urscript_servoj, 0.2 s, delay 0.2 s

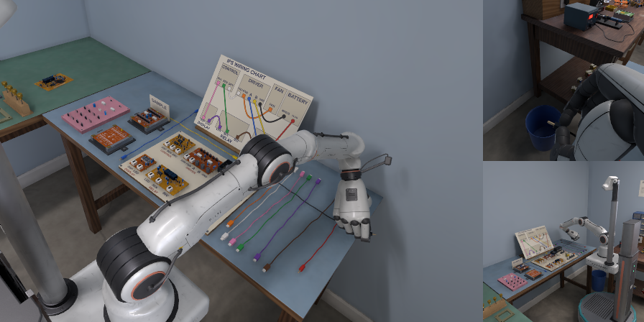R joints 11 65 50 -75 109 132, 700 -319 849, 17 -45 -88, -94 -35 0, 0, tips 25 53 154, 27 77 157, 9 63 92, -14 59 82, -31 59 75. Torso joints 497. Base. Camera -134 -354 1719, 62 42 -66, 63 -77 11
servoj([0.1908, 1.1288, 0.8698, -1.3124, 1.9011, 2.3117])
rq_move(255)
set_thumb([0.025, 0.053, 0.154])
set_index([0.027, 0.077, 0.157])
set_middle([0.009, 0.063, 0.092])
set_ring([-0.014, 0.059, 0.082])
set_little([-0.031, 0.059, 0.075])
set_torso([0.497])
set_base([0.000, 0.000, 0.0000])

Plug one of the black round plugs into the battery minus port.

servoj([0.3030, 1.0589, 0.9223, -1.2843, 1.8209, 2.2618])
set_thumb([0.027, 0.066, 0.148])
set_index([0.029, 0.066, 0.151])
set_middle([0.009, 0.064, 0.089])
set_ring([-0.015, 0.061, 0.080])
set_little([-0.030, 0.059, 0.073])
